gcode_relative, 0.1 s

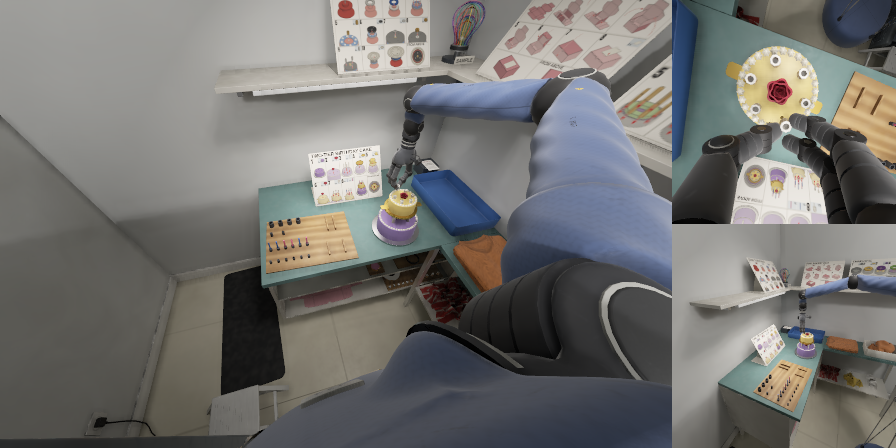R 743 -709 269, -6 9 -99, 2 100 9, 3, tips 0 -13 177, 15 15 178, -15 8 177. Base. Camera 127 -49 908, 60 -32 -73, -48 -88 0

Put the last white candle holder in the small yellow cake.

G91 G1 X0.2 Y-0.6 Z-1.5 A0.0 B0.0 C0.0 S0.0
